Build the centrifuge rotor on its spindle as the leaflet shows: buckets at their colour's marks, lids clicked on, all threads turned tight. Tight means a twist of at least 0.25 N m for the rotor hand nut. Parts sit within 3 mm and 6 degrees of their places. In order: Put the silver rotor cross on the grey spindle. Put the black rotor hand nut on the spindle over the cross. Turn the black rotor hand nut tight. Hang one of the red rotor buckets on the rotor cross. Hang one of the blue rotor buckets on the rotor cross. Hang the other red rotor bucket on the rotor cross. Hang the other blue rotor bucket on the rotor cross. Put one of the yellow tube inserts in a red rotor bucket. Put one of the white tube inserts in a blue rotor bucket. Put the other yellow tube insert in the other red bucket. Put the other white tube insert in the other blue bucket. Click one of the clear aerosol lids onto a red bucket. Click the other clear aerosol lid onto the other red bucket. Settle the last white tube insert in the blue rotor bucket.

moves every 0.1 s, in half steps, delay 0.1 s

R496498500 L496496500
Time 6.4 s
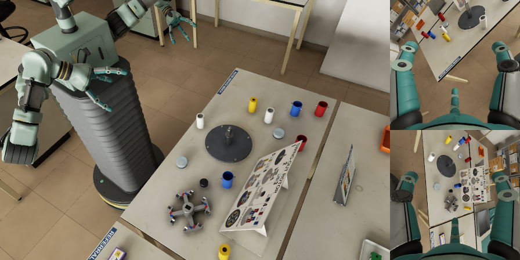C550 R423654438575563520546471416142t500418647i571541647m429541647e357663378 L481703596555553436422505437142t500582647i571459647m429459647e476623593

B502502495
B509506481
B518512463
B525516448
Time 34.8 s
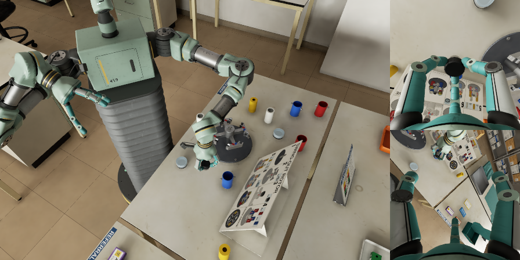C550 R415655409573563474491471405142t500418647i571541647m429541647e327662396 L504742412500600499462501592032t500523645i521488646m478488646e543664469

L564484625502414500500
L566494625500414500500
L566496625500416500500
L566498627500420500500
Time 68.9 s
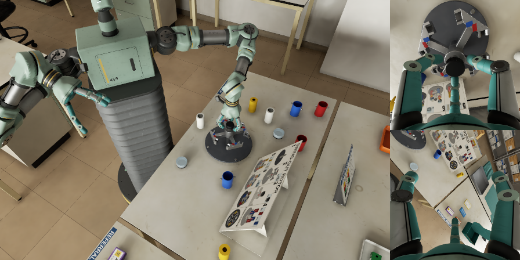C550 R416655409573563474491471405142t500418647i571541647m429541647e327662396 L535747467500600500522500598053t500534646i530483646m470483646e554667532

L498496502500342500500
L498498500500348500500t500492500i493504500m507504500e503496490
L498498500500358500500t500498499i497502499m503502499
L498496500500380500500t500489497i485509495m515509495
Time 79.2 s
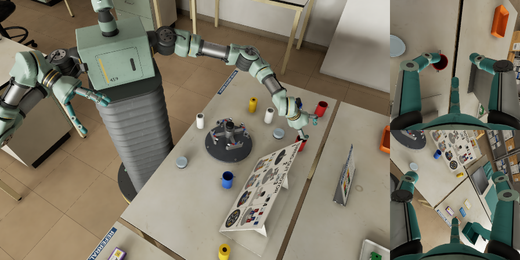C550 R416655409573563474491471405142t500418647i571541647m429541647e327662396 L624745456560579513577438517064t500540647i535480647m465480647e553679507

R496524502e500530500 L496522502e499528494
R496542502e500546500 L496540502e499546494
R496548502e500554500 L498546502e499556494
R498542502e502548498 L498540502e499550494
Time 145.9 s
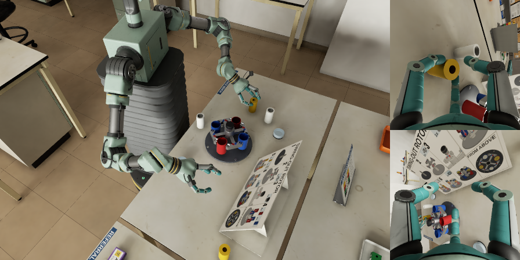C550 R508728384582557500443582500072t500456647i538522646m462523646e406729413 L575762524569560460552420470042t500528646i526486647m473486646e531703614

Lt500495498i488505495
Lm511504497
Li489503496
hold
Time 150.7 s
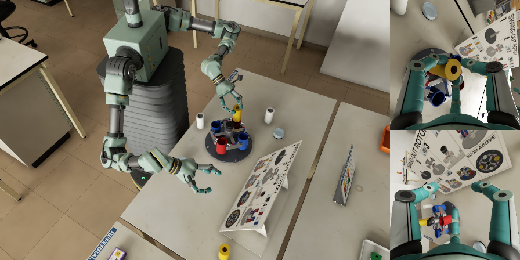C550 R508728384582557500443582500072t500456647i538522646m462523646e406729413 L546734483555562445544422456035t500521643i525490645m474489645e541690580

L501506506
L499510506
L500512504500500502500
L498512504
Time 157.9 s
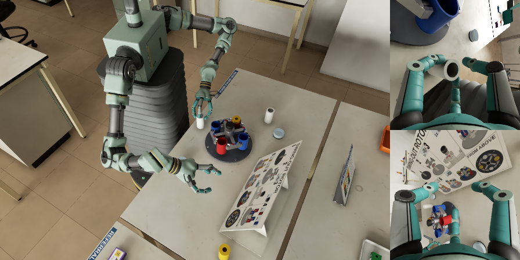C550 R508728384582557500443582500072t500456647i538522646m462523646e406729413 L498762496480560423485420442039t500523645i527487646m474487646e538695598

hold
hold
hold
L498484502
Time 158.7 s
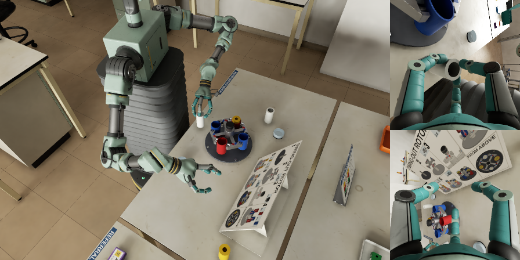C550 R508728384582557500443582500072t500456647i538522646m462523646e406729413 L498758496480560422485420442033t500518643i527490646m474490646e539692598

L507372495502470500500
L530384479502464500500
L554404459502460500500
L578436439502458500500
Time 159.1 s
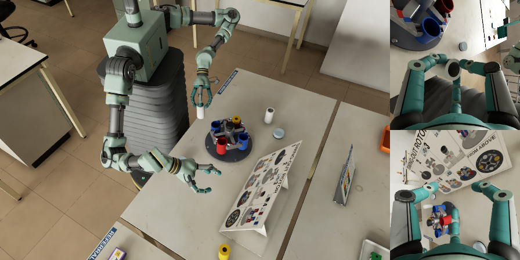C550 R508728384582557500443582500072t500456647i538522646m462523646e406729413 L500738495492561421495421439033t500518643i526490646m474490646e542680597

L592462429502460498500e508474439
L594482423502462498500
L584492424500468500500
L544506446500474500500
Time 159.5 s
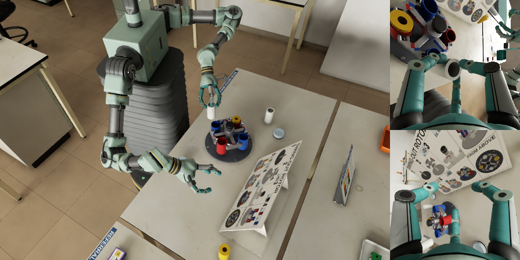C550 R508728384582557500443582500072t500456647i538522646m462523646e406729413 L515730483511562423509422438033t500518643i526490646m474490646e543674587

L501516472500482500500
L480522494
L484518502
L494512503
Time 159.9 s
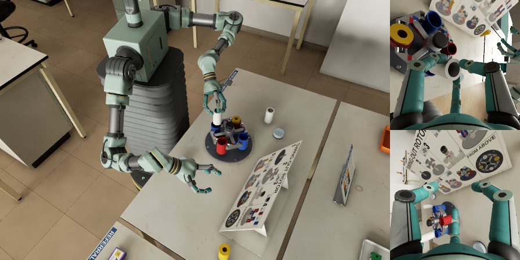C550 R508728384582557500443582500072t500456647i538522646m462523646e406729413 L519733476520563425516422440033t500518643i527490646m474490646e543679579

hold
L498500502
hold
hold
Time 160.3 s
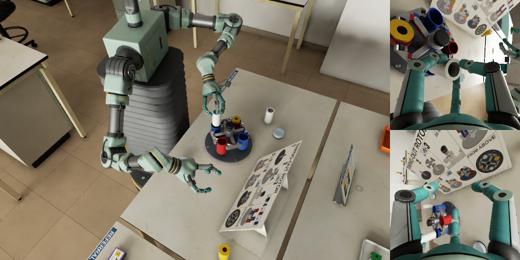C550 R508728384582557500443582500072t500456647i538522646m462523646e406729413 L519734476520563425516422440033t500518643i527490646m474490646e543680579

hold
hold
hold
hold
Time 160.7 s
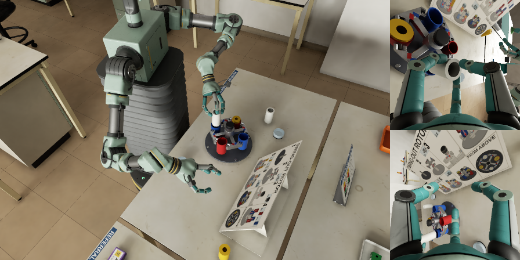C550 R508728384582557500443582500072t500456647i538522646m462523646e406729413 L519734476520563425516422440033t500518643i527490646m474490646e543680579

L500502504502500500500
L497508506506500503500
L497514506
L498516504
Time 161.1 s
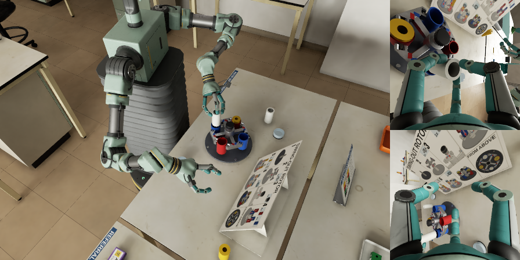C550 R508728384582557500443582500072t500456647i538522646m462523646e406729413 L519735477520564425517423439033t500518643i527490646m474490646e543679578

L498518504
L498520504
L498528504
L500536504
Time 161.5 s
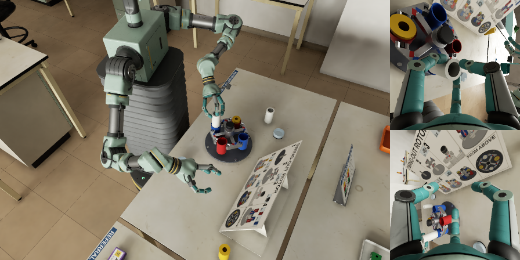C550 R508728384582557500443582500072t500456647i538522646m462523646e406729413 L519738477519565426517424438033t500518643i527490646m474490646e542681578

L500544502
L498548502
L496550500
L496548500i486504495m513504495
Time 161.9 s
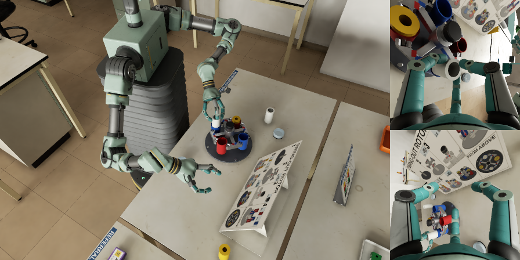C550 R508728384582557500443582500072t500456647i538522646m462523646e406729413 L519745477519565426517424437033t500518643i527490646m474490646e541687578

L496542500t500505501i491501497m508501497
L498534500t500515503i501496500m499495500
L496522500t500520504i508492501m492492501
L498510498t500516503i508491501m492491501
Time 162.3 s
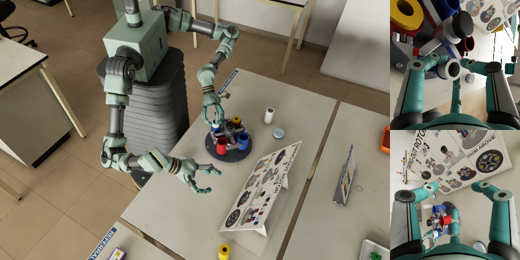C550 R508728384582557500443582500072t500456647i538522646m462523646e406729413 L518753476519565426517424438038t500523644i527490646m473489646e540694578

Lt500509501i508491501m492491501
L498498500i505491500m496495500
L500492500i501495500m499499500
L500488500i499500500m501501500
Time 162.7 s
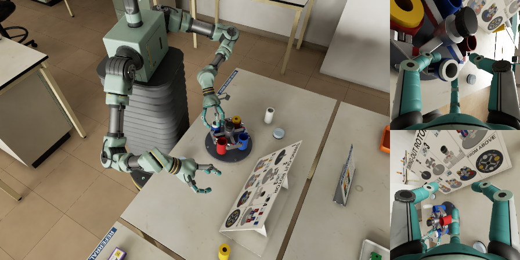C550 R508728384582557500443582500072t500456647i538522646m462523646e406729413 L518755476519565426517424438065t500539647i536480647m465479647e539695578

Li498502500
hold
hold
hold
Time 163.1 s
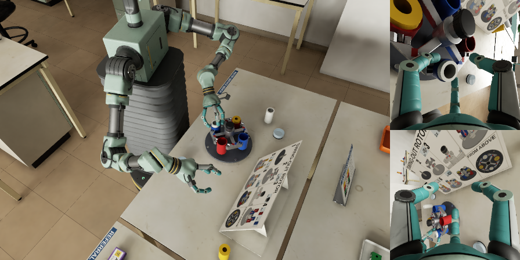C550 R508728384582557500443582500072t500456647i538522646m462523646e406729413 L519754475519565426517424438064t500540647i535480647m466480647e539694577

hold
hold
hold
hold
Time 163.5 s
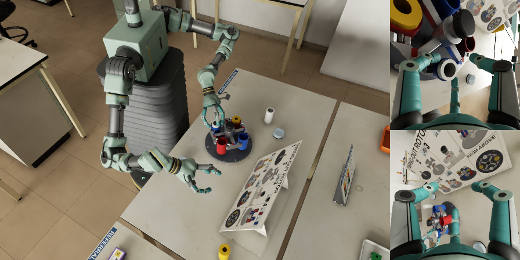C550 R508728384582557500443582500072t500456647i538522646m462523646e406729413 L519754475519565426517424438064t500540647i535480647m466480647e539694577

hold
R501502488500504500500t500504500i496498500m503498500 L497482508
R503508468500510500500t500505500m504497500 L502466520500498500500
R509522435500528502500t500505500i496498500m504497500 L517448550500492500500
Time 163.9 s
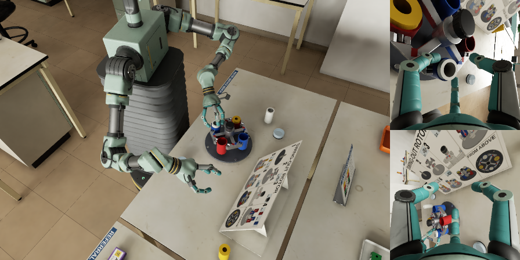C550 R509728383582557499443582501069t500458647i537521646m463522646e407729413 L518752476519565426517424438064t500540647i535480647m466480647e540692578

R513532405500544502500t500504500i496498500m504497500 L538440582498484500500
R520542383502562504500t500504499i496497499m504498499e546510503 L559446610498474500500
R523544374502572504500t500501500i498499500m502499500e545494488 L574456628496464498500
R523546368502574504500e541474474 L581466635496456498500
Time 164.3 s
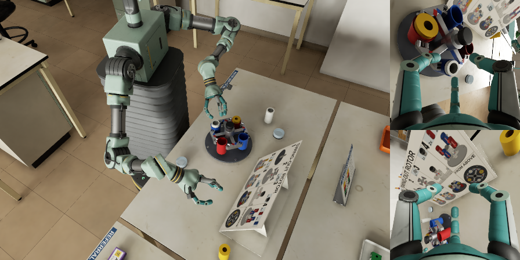C550 R511734366578559479443581516058t500463646i532519646m468519646e413730413 L526744489527564428523423440064t500540647i535480647m466480647e541687594

R522546363500568504500e544456462 L585470637496450498500
R518544361498548502500e552452461 L583472635496444498500
R515544367498530500500 L583472635496440498500
R515546389 L583474635496438496500
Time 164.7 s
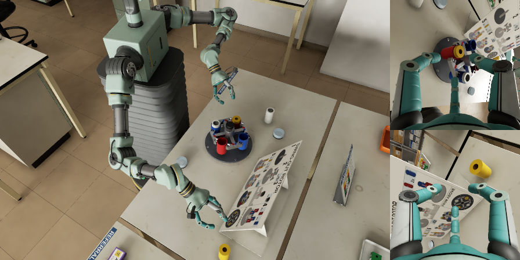C550 R514742346566561456450580534059t500463647i532519646m468519646e418725408 L539740509544563436536422449064t500540647i535480647m466480647e538685610

R514546417 L585474635498438496500
R511540451 L585472635498438496500
R507528475 L585472635498438496500
R503514492 L585472635499440494500
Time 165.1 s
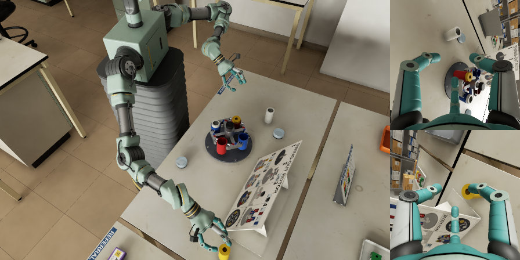C550 R517750330564560452452580537059t500463647i532519646m468519646e428721406 L554736531565561454550421466064t500540647i535480647m466480647e532684625

L585472635499444494500
L583472633501450494500
L580474627500456496500e467470551
L569478611500464498500
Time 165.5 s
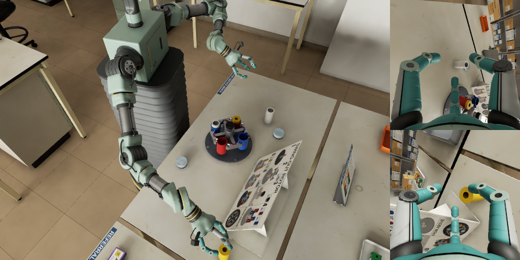C550 R517752328564560452452580537059t500463647i532519646m468519646e429721407 L569731553578558477556419484064t500540647i535480647m466480647e526681636

L557480592500474498500
L540486564500484498500
L526488541
hold
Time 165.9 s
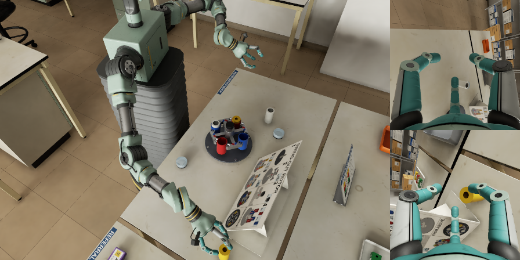C550 R517752328564560451452580537059t500463647i532519646m468519646e430721407 L579728570581558491557418493064t500540647i535480647m466480647e521677643

L505496511500498500500
L500498504
hold
hold
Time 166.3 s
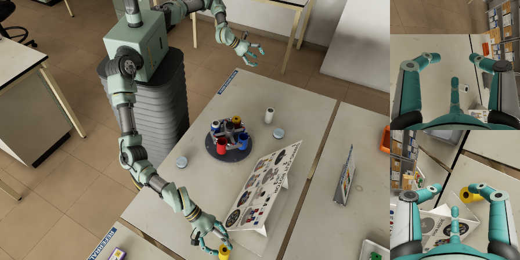C550 R517752328564560451452580537059t500463647i532519646m468519646e430721407 L581728572581557492557418494064t500540647i535480647m466480647e520677644

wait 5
R500502498
R504508496
R509522493 L498498500
R513532491
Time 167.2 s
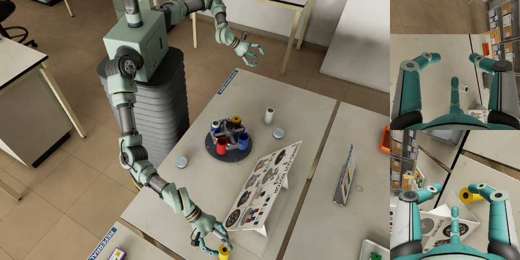C550 R518753328564560452452580537059t500463647i532519646m468519646e430721407 L581728572581557492557418494064t500540647i535480647m466480647e520677644

R511540493
R506538497 L498498502
R500530500
R498518502t500505500i497498500m503498500
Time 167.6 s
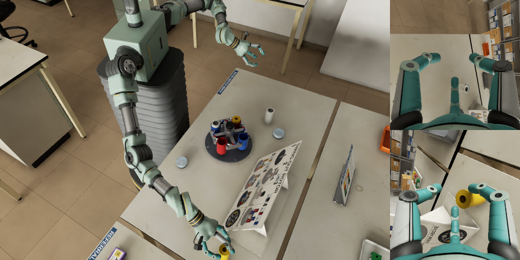C550 R520759326564560452452580537059t500463647i532519646m468519646e435721408 L581728572581558492557418494064t500540647i535480647m466480647e520677644

Rt500512500i490494500m510494500
R498498502t500512500i490494500m510494500
Rt500503499i497498499m503498499 L498498502
R498494502t500503498i494497497m507497497
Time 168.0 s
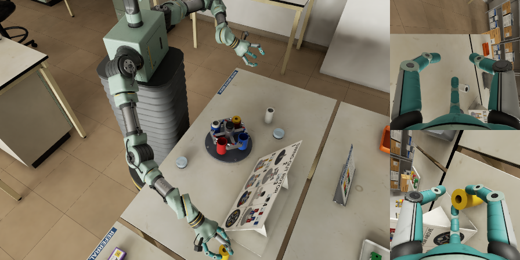C550 R520762326564560452452580537043t500473647i526515647m474515647e436722408 L581728572581557492557418494064t500540647i535480647m466480647e520677644

Rt500506497i489494495m511495495
Rt500507497i488494495m512494495
Ri488495496m511495496
hold
